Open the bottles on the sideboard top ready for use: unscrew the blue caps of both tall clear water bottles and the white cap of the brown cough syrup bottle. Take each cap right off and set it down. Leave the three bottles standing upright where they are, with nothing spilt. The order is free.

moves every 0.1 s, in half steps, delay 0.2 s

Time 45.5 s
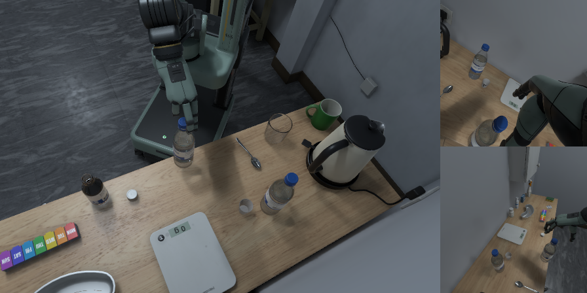C559 R495643358500600500540499408096t516488623i523602625m506606625r490540567e481608402

R497500500500510500500t500501500i501501499m500498500
R497502500500518500500t500504501i501497500m500495500
R500506500500528500500t500508501i501494499m500491500
R500510500500532500500t500510501i500493499m500490500
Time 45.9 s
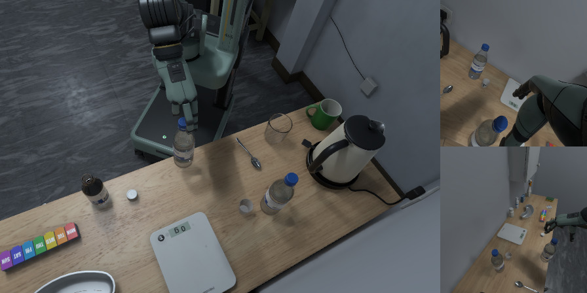C559 R495643358500600500539500408096t515488623i523601626m506606625r490540567e481608402

R499514498500538500500t499511500m500489500
R497516500500542500500t499511500i500495499m500489500
R499520498500546500500t500511500i500493500m500489500
R499522498500546500500t500511500i500490500m500489500
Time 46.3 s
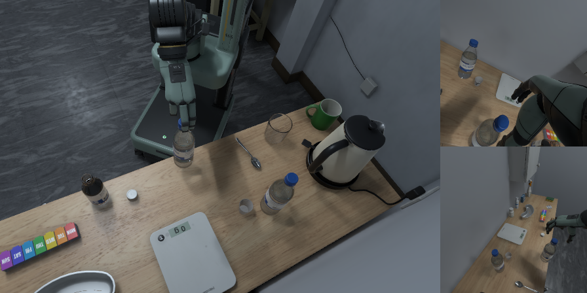C559 R495644358500600500521500402079t515499624i524592626m506594625r490540567e485609404

R499522498500546500500t500505500i500489500m500495500
R499522498500542500500t500504500i500495500m500495500
R499524498500536500500t500503500i500496500m500497500
R497524500500528500500t500504500
